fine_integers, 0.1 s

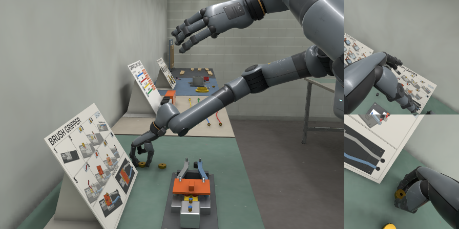R 716 -372 18, -1 -1 -100, 97 -24 -1, 22, tips 17 27 123, 25 66 125, 6 65 124, -13 41 59. L 540 2 500, 49 -68 -55, -80 -60 4, 96, tips 17 13 122, 29 -106 123, 6 -107 125, -18 -107 121. Base. Camera 599 853 505, 0 -97 -23, -100 0 0
71646,-37197,1767,-24683,-19407,266,2204,1712,2738,12324,2528,6648,12480,560,6537,12439,-1329,4055,5910,53995,236,50022,21834,-10519,11453,9600,1685,1264,12196,2906,-10596,12350,560,-10688,12460,-1799,-10704,12098,0,0,0

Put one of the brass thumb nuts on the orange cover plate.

71567,-37174,2443,-24682,-19406,270,737,1812,4138,11924,2428,5746,12280,560,6041,12254,-1328,4155,5688,53982,229,50028,21835,-10520,11454,9600,1683,1261,12197,2906,-10594,12350,560,-10686,12460,-1799,-10705,12098,9,-3,-2
